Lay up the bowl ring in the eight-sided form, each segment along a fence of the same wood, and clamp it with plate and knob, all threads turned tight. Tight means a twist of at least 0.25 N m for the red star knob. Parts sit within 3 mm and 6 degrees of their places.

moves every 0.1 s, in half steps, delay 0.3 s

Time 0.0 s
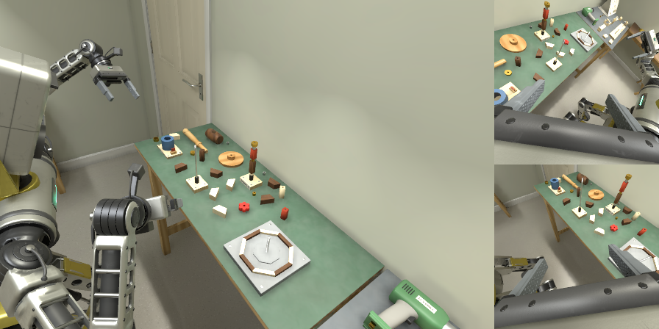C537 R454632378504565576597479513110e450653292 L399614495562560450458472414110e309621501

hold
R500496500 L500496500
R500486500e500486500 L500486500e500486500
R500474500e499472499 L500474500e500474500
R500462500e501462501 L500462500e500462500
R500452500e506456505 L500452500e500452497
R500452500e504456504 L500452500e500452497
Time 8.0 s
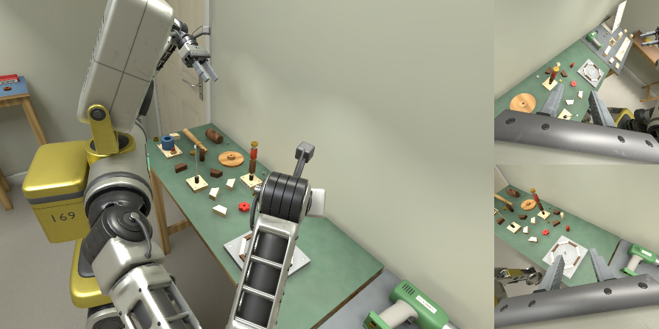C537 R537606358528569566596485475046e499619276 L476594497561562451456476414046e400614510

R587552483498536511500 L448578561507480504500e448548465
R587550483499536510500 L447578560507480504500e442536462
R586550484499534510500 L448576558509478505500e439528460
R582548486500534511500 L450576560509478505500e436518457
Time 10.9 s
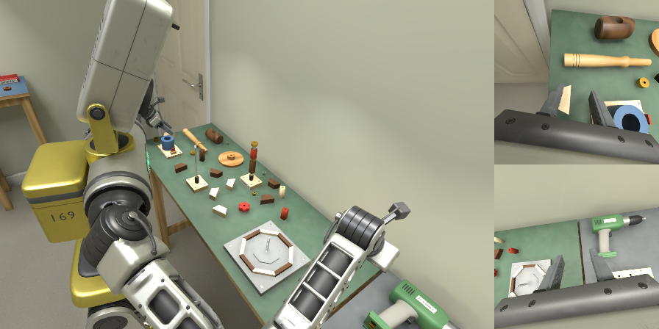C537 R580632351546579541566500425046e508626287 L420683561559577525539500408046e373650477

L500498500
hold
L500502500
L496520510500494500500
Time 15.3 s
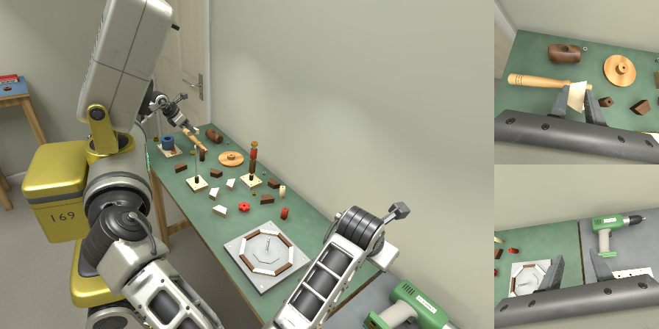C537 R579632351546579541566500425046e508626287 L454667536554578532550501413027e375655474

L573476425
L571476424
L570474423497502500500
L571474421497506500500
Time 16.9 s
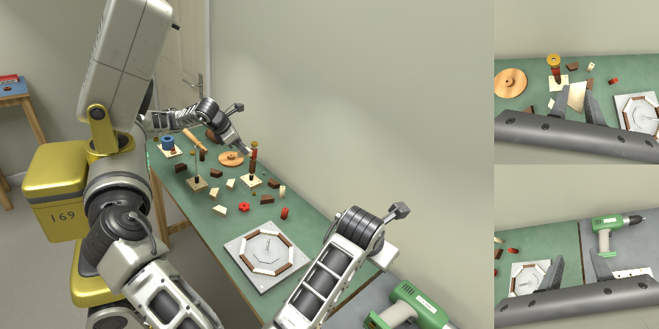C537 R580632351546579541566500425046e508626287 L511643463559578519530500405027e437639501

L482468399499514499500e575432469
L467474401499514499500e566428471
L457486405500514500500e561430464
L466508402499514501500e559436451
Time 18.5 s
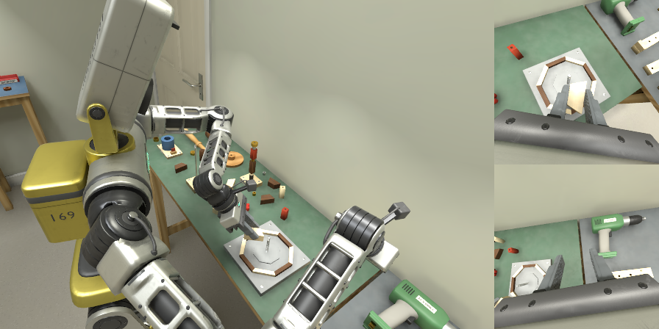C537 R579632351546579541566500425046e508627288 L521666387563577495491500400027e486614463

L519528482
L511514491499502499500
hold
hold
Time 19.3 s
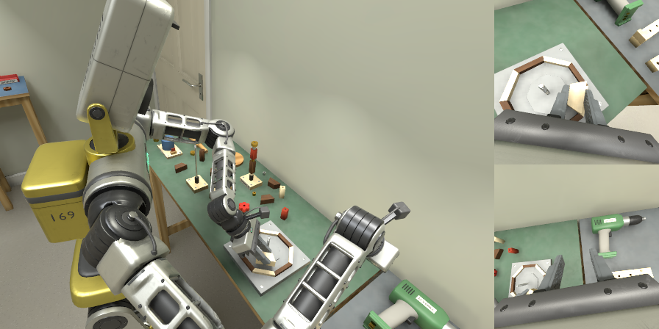C537 R579632351546579541566500425046e508627288 L529680379564577490484500401027e487623455

L500520500
L499516499
L499512499
L500510497
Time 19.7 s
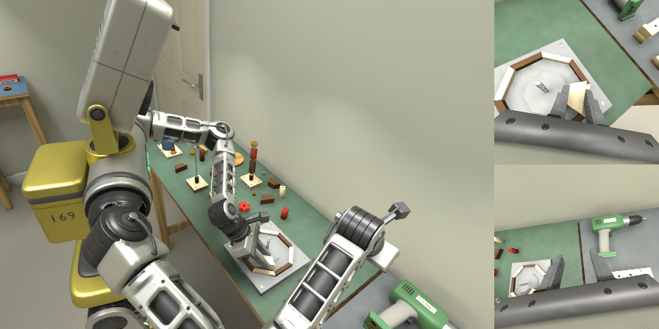C537 R579632351546579541566500425046e508627288 L529684379563577490484500401027e487624454

L501508499
L500504500
hold
hold
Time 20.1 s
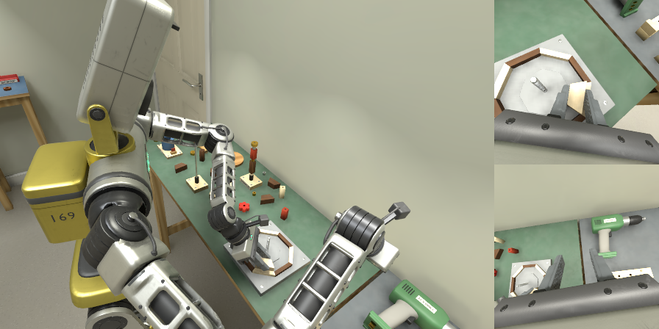C537 R579632351546579541566500425046e508627288 L529687379563577490484500401027e487626454

hold
L500502500500500500510
hold
L500500500
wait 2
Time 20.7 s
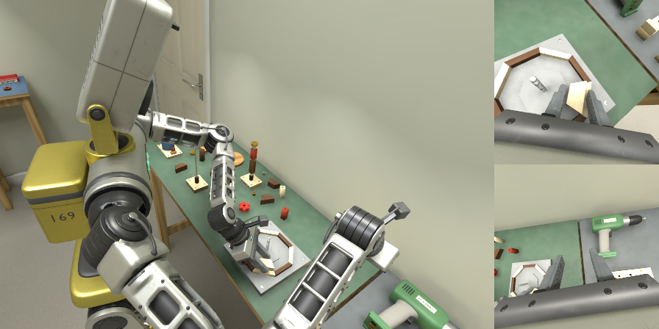C537 R579632351546579541566500425046e508627288 L529687379563577490484500401037e486627454

hold
L500480500
L497460500
L477442504500494506500
L454432511500486508509
L445434536500482508500e502462521
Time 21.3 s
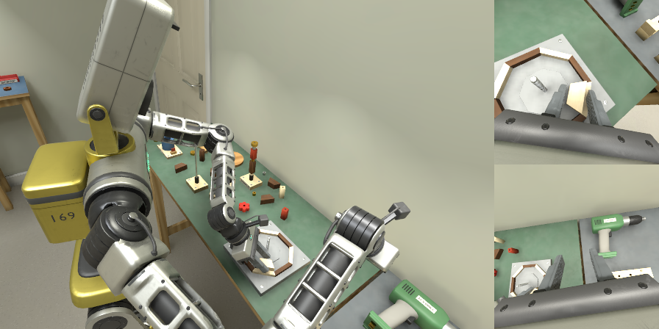C537 R580632351546579541566500425046e508627288 L529685379563577490484500401037e487626454

L445442561500480508500e494466541
L452452581502480510500
L455462592502482510500
L459472599500482508500
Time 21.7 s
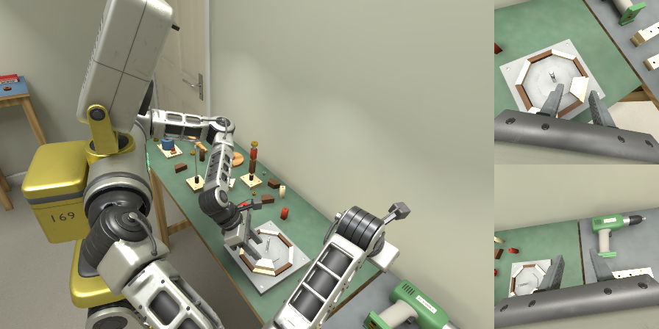C537 R579632351546579541566500425046e508627288 L521672382560580495492500400046e488619457

L467478603499480510500
L470484606500480511500
L470488606500480511500e439482586
L472492606499480510500e429480582
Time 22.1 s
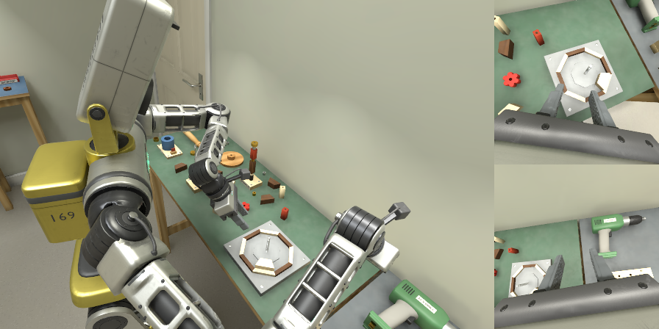C537 R579632351546579541566500425046e508627288 L511662401555583503506500400046e482615472

L475492606499480510500
L472494606497480509500
L472494606497482509500
L469494603499482510500
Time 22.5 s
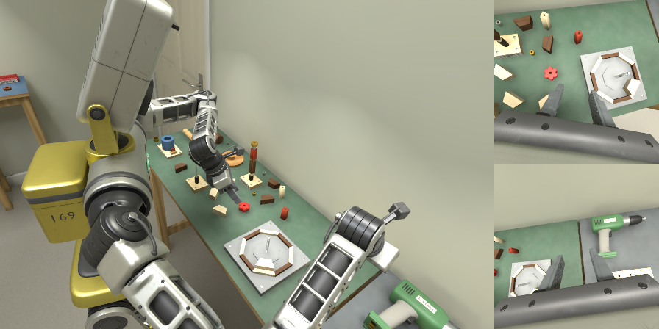C537 R579632351546579541566500425046e508627288 L504659425547587510521500402046e468611491

L467494603499480510500
L464494600496480510500
L461492600495482509500
L457494599496482507500
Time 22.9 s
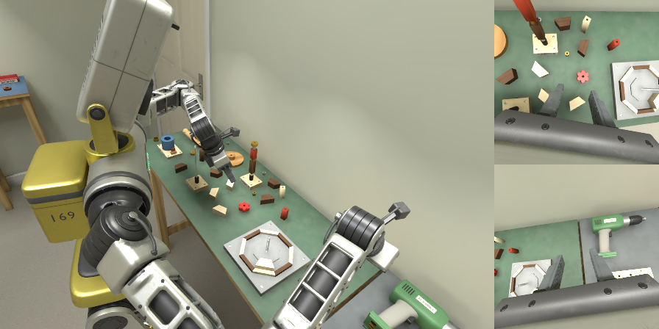C537 R579632351546579541566500425046e508627288 L498658448539591514535500406046e446609506

L451494596497480509500
L445494591496480510500
L438494587495482509500
L428494580495482509500
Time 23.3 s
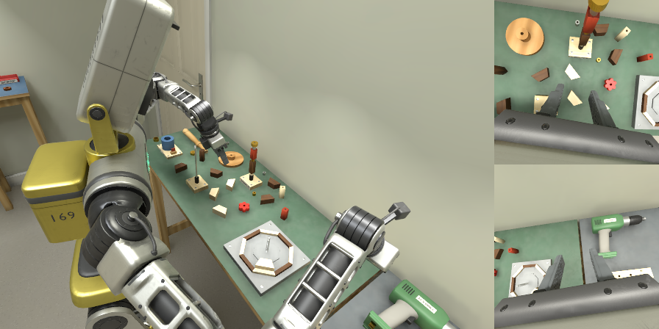C537 R579632351546579541566500425046e508627288 L489656470531594516548499412046e420607512

L420496571496482507500
L414504559497486506500e397498461
L411518548499490504500e395500451
L415540535499494501500e405498444
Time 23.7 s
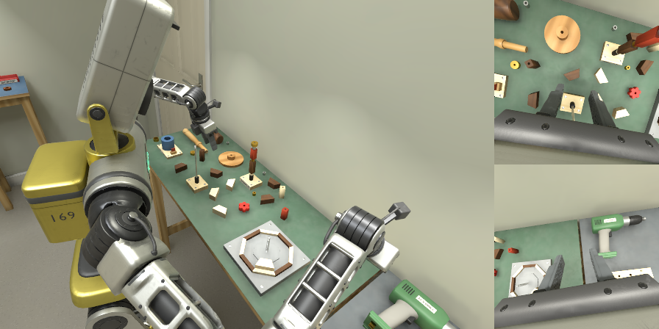C537 R579632351546579541566500425046e508627288 L475655490523596516560499420046e396605509

L423562524e423492445
L435580511e446490455
L450588500e471488473
L464588491e490490490
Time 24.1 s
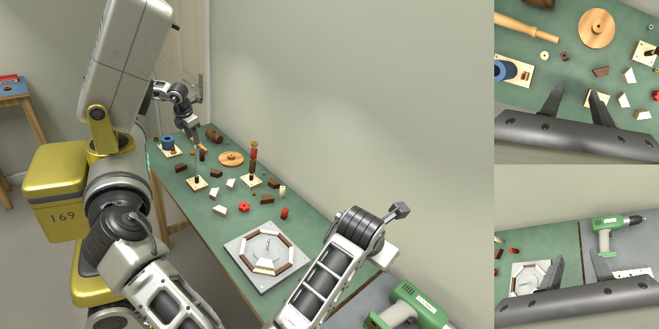C537 R579632351546579541566500425046e508627288 L456659501519597516566499425046e373604498

L473580488e504498501
L484562488
L491542492499500501500
L496520496
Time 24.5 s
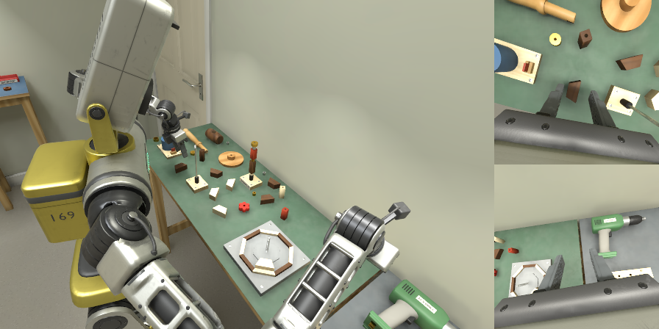C537 R579632351546579541566500425046e508627288 L444678501518597516566500425046e366602491

hold
L499500499
hold
L500500500
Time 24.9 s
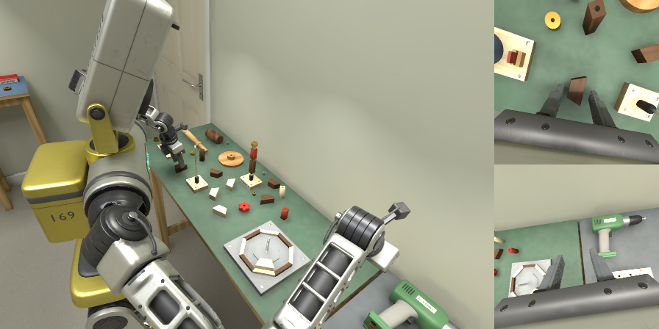C537 R579632351546579541566500425046e508627288 L442688499518597515566500425046e367602493

L501504501
L501508501
L501512501501500499500
L501512501
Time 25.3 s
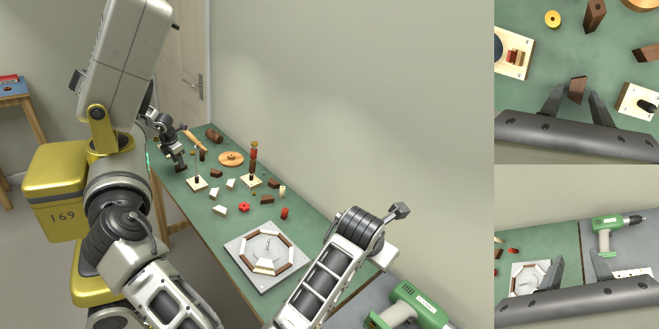C537 R579632351546579541566500425046e508627288 L441688499518597515566500425046e367602493

L501510501
L501510501
L501510501
L500506500501502501500
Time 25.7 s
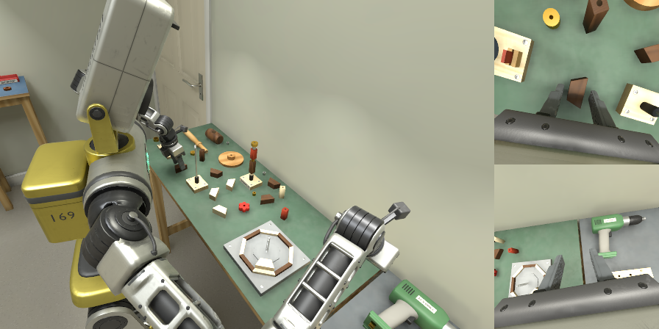C537 R579632351546579541566500425046e508627288 L442691499518597516566500425046e368602494

L500502500
L500500500500500500500
L500500500500500500469
hold
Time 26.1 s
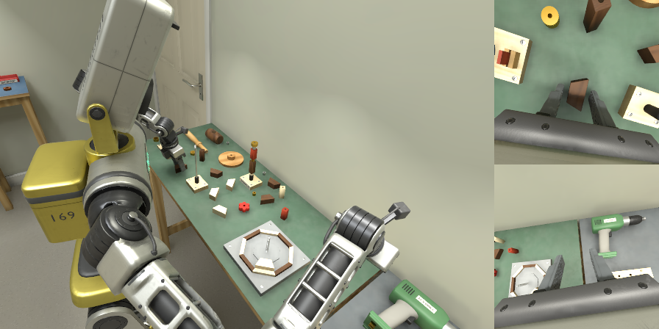C537 R579632351546579541566500425046e508627288 L442692500518597516566500425046e370603495

hold
hold
hold
hold
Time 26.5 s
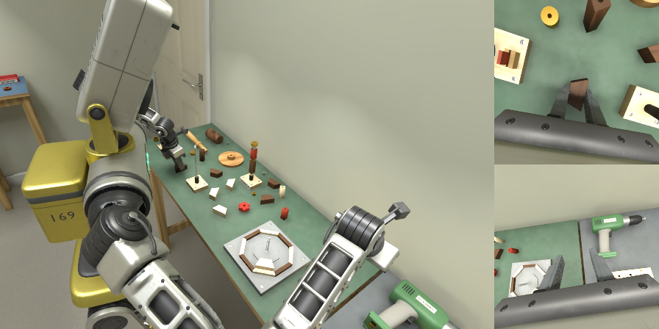C537 R579632351546579541566500425046e508627288 L442692500518597516566501425027e370603495

L500484500
L503466500
L516442498500510500500
L532420498500522500500e487500491
L542410493500528500500
L552408488499532501500
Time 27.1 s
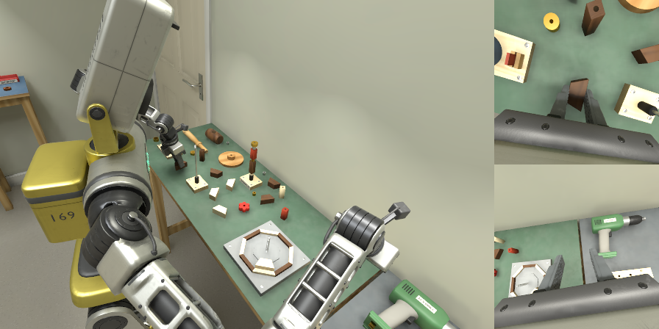C537 R579632351546579541566500425046e508627288 L443687500518597516565500424027e368602494

L562414481499532501500
L568422474500530500500
L578438463500532500500
L586458455500532500500
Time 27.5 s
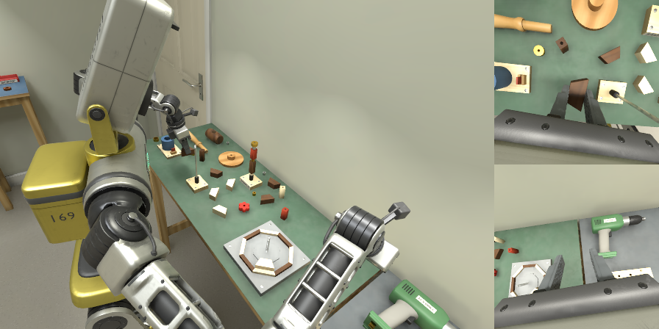C537 R579632351546579541566500425046e508627288 L453667498521597511547500412027e369602494

L589488446499530499500
L587512439499530499500
L583526435500530500500
L577532430500532500500e614510519
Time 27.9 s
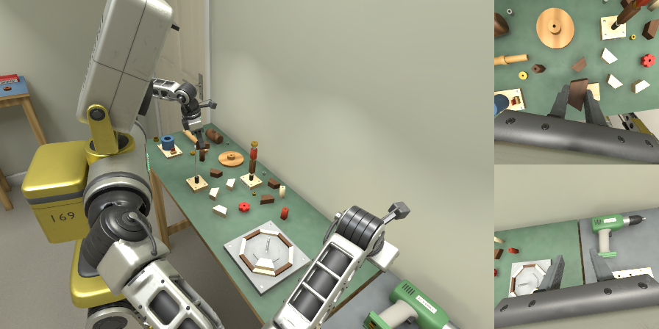C537 R579632351546579541566500425046e508627288 L470655489523597506524501403027e386604505

L571532424499532499500e609508506
L565528419499530499500
L559526413500530500500
L555524409501530499500
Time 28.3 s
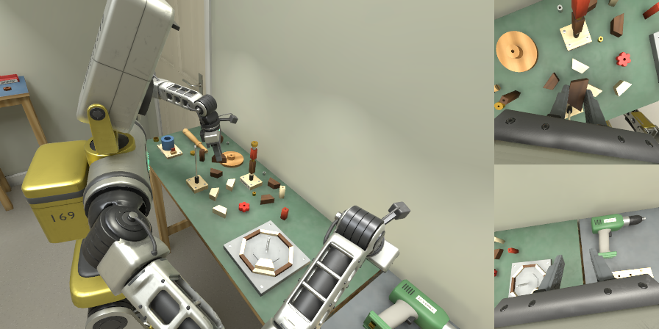C537 R580632351546579541566500425046e508627288 L488661474523597500500500400027e411607512

L548520405499530499500
L542516402499532499500
L539512400499532499500e593510456
L538512398500530500500e593508447
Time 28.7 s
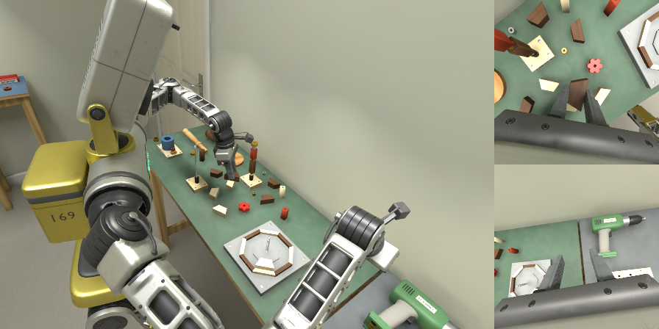C537 R580632351546579541566500425046e508627288 L501667454523597495477500403027e436610509

L533510397500530500500e587508442
L529510396499532499500e580510435
L529510396499532499500e573512431
L526514396499530499500e568512424
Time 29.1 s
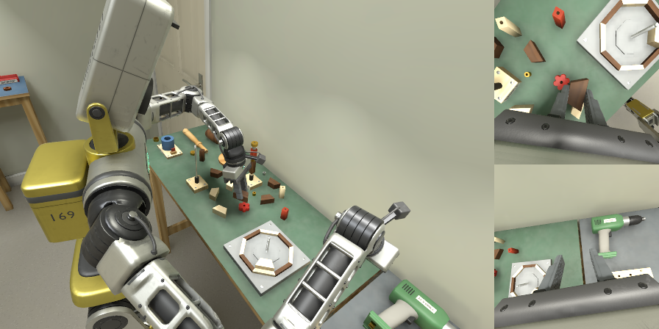C537 R579632351546579541566500425046e508626288 L510670432520597490455500411027e457613500

L522518395499530499500
L519520397499530499500
L514524403499528499500
L508526412499526499500
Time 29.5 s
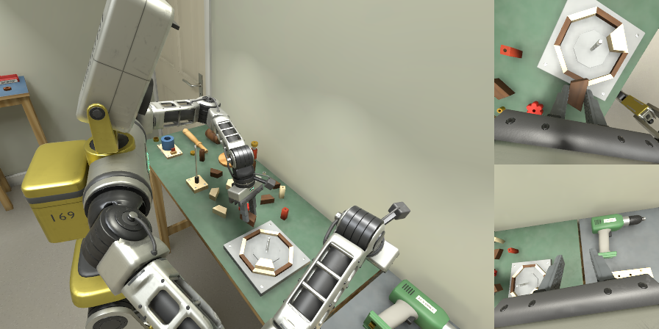C537 R579632351546579541566500425046e508627288 L516673408518597485435500424027e474616484

L503522435499518499500
L500518459500508500500
L499510480
hold
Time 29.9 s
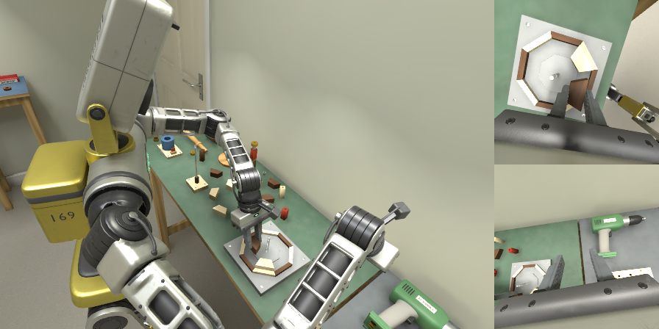C537 R580632351546579541566500425046e508627288 L519679388514597481420500440027e484619467

L499500501499500499500
L499500501
hold
hold
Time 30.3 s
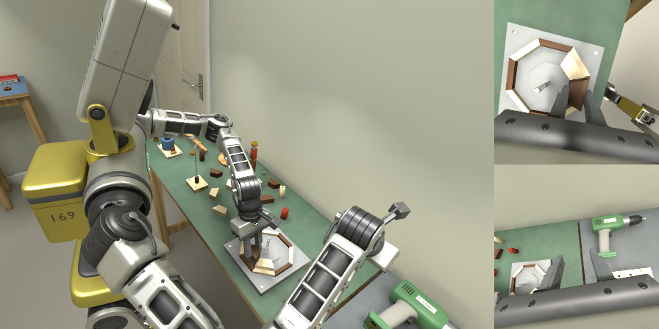C537 R579632351546579541566500425046e508627288 L519680384514597480419500441027e486621462

L500504500
L500506500
L500510500501502501500
L500510500
L499512501500500500500
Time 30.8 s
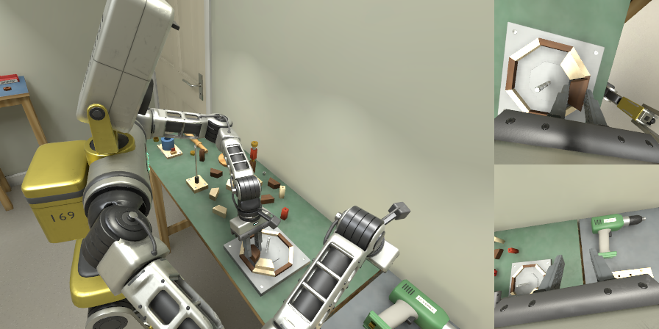C537 R579632351546579541566500425046e508627288 L519681384514597480419500441027e485621462

L499512501
L503510503
L506510503
L501510501
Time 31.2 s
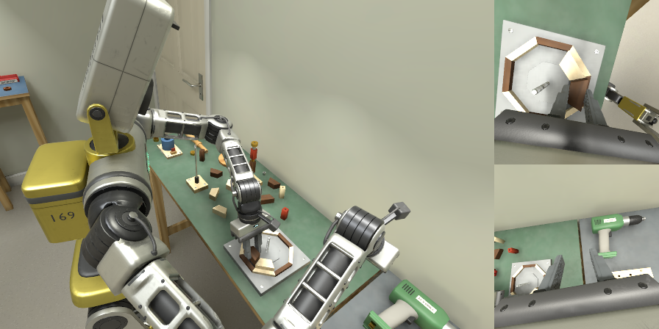C537 R579632351546579541566500425046e508627288 L519683384514597480419500442027e485622462

L500510500
L499510499
L499510499
L500508500
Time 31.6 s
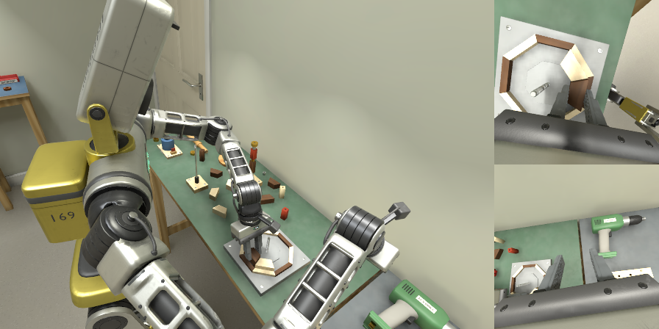C537 R580632351546579541566500425046e508627288 L519685384514597480419500442027e485623462

L500506500
L500504500
hold
hold
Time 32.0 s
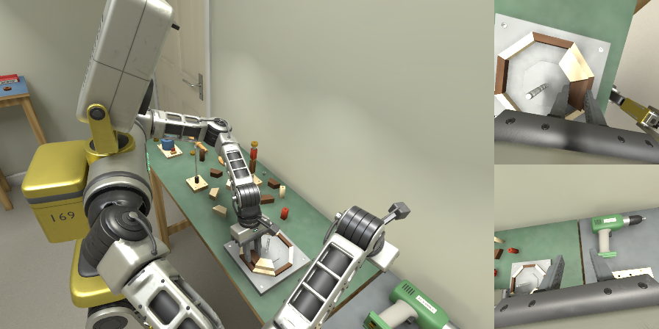C537 R579632351546579541566500425046e508627288 L519688384514597480419500442027e485625461

L500502500500500500510
L500502500500500500509
hold
hold
hold
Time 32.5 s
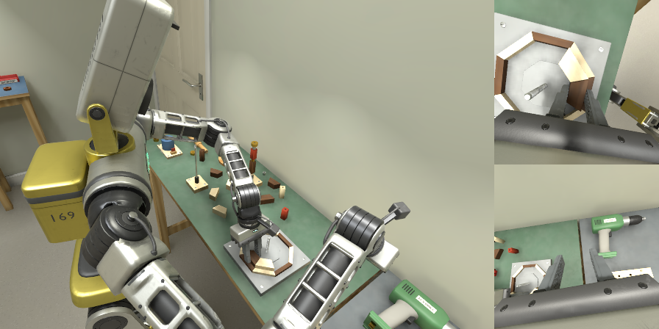C537 R579632351546579541566500425046e508627288 L519688384514597480419500442037e485625461

hold
L500480500
L499460504
L492446529499496499500
L485442557497492497510
L480442577494488497500
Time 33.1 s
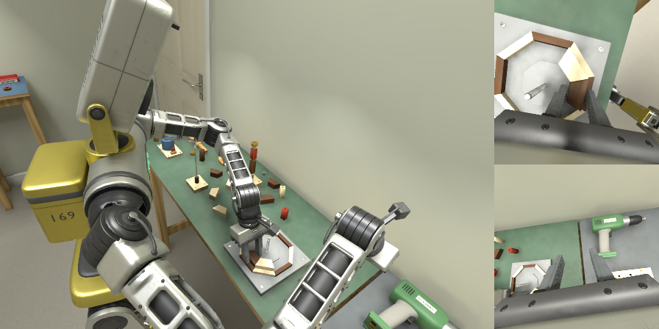C537 R580632351546579541566500425046e508627288 L519687384514597480419500442036e485624462

L480448586494488497500
L482464595496488496500
L482480601496488496500
L482488604496488496500
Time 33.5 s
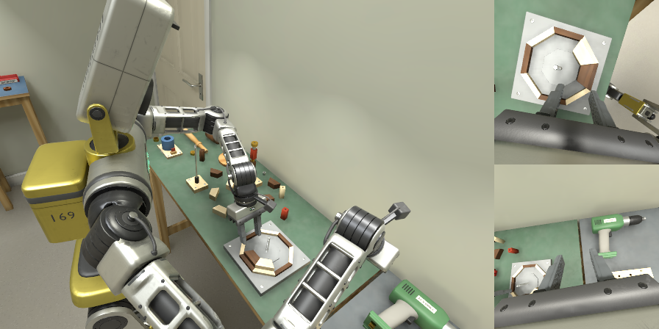C537 R579632351546579541566500425046e508627288 L516674395517596479422500437046e480618474

L482486604496488496500e413488575
L481482603494486495500e406482568
L481480603494486495500
L481478603496488496500
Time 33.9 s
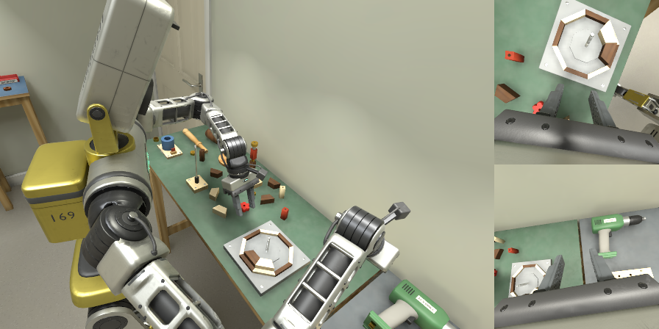C537 R579632351546579541566500425046e508627288 L512668417523595477428500430046e465615493

L481478603496488496500
L481478603494488495500
L481478603496488493500
L478480603497486494500
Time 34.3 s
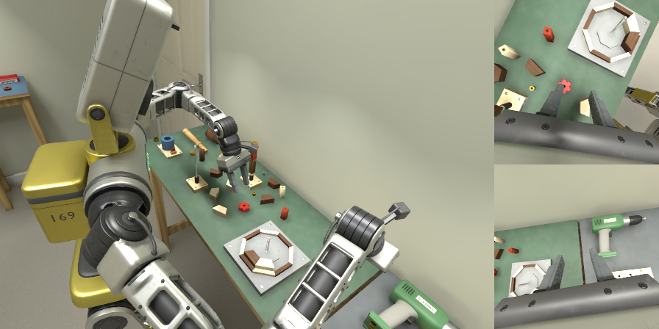C537 R579632351546579541566500425046e508627288 L508664440529592475436500423046e443612507

L476484601496486493500
L472496603496488493500
L467508600496488493500
L461526589496488493500
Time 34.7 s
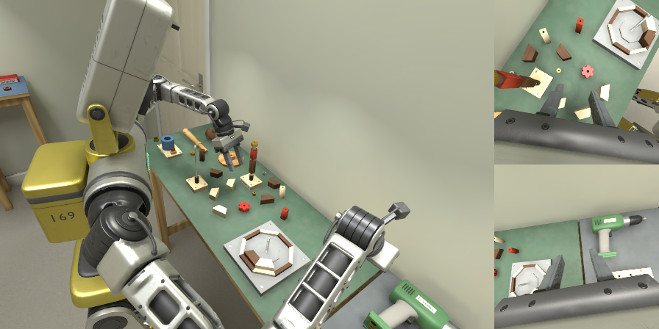C537 R579632351546579541566500425046e508627288 L503659463536590475444500417046e420609512

L454546578496488493500
L451566558498486493500
L450580536498486493500
L454584514497488492500
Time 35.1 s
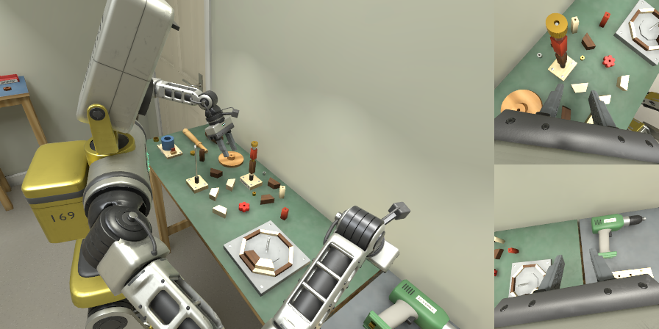C537 R579632351546579541566500425046e508627288 L495660485543587476452500413046e401607510

L460580501496490493500
L472564495498492496500
L481544494
L490522493
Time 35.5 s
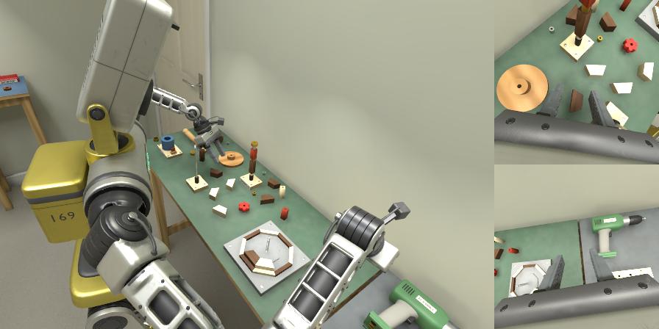C537 R579632351546579541566500425046e508627288 L485677493551583478461500408046e390604507

hold
hold
hold
L503502500499500499500
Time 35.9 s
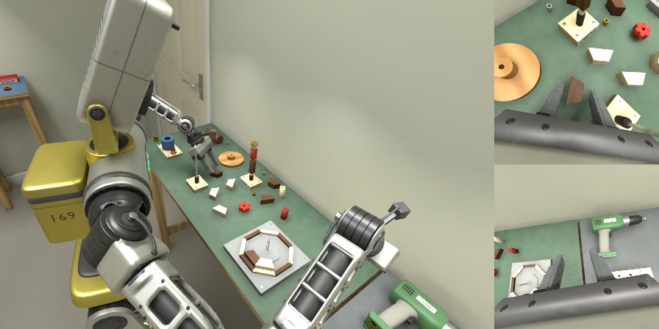C537 R579632351546579541566500425046e508627288 L480687492553582479464500407046e390604507

L504506498
L504510498
L506510500
L506510500
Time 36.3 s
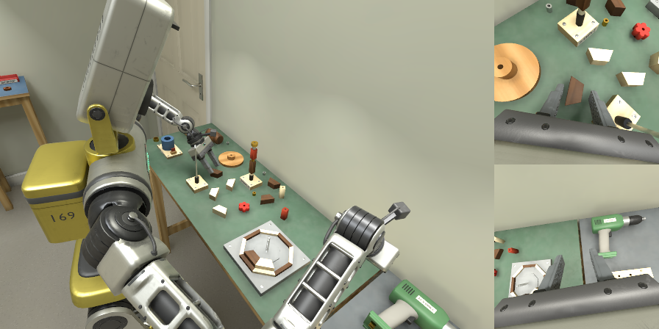C537 R579632351546579541566500425046e508627288 L480688492554582479464500407046e390604507

L504510498
L504510498
L503510500
L503508500
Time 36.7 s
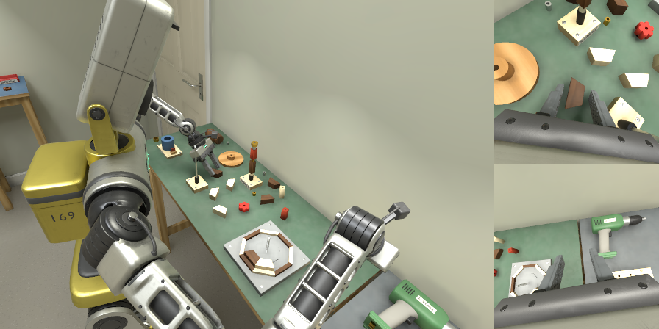C537 R579632351546579541566500425046e508627288 L481690492554582479464500407046e392605507

hold
hold
L500500500500500500469
hold
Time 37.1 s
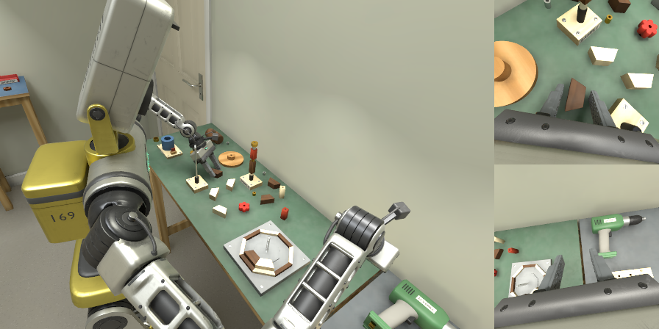C537 R579632351546579541566500425046e508627288 L482692492554582479464500407046e393606508

hold
hold
hold
hold
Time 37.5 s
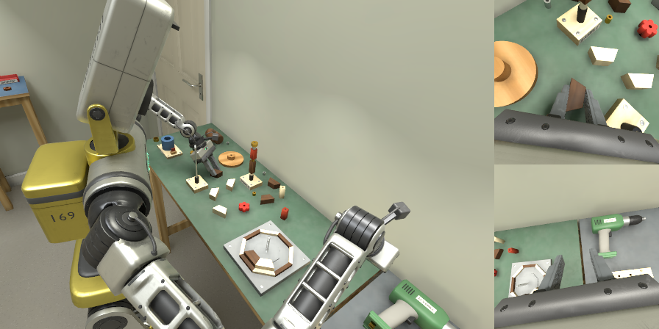C537 R579632351546579541566500425046e508627288 L482692492554582479464500407027e393606508

L500484500
L503466503
L516446515
L532430524
L544420517
L554416498500498500500
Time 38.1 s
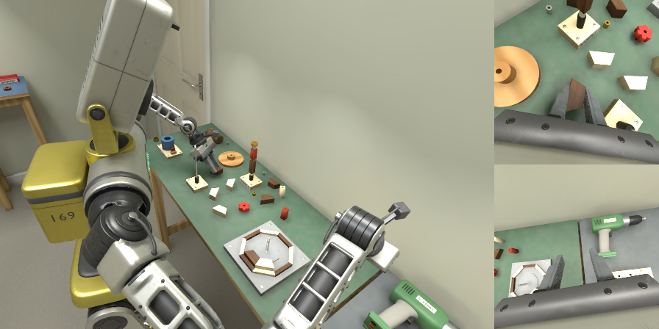C537 R579632351546579541566500425046e508627288 L483687493553582479464500407027e392605508

L557424471500490500500
L556436446501482501500
L551452428501476501500
L545466416500470500500e566512515
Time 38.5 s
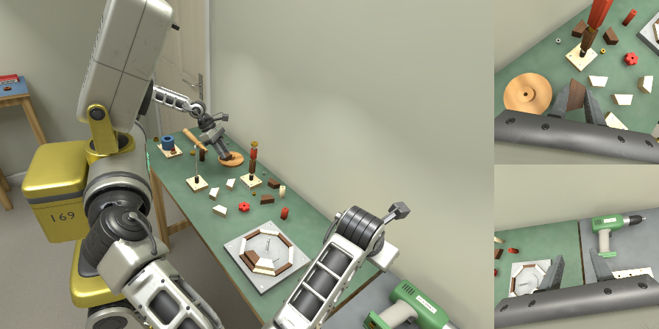C537 R579632351546579541566500425046e508627288 L493669494554582480465499406027e393605508

L541476409499468499500e581510513
L538482407499468499500e601512507
L536488405500466500500e623516497
L534492405500466500500
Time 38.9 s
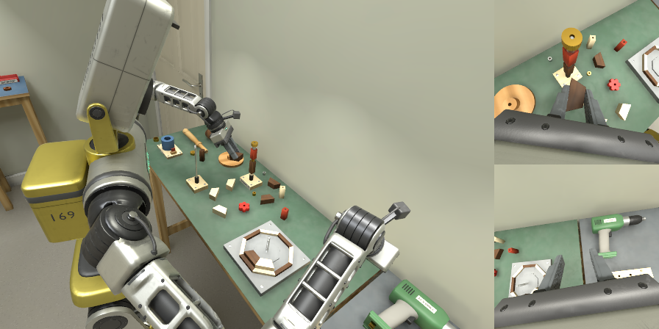C537 R579632351546579541566500425046e508627288 L504659477556582491484500401027e405608511

L531498403500468500500
L528504403499468499500
L525514403499466499500
L517526403500468500500e629530415
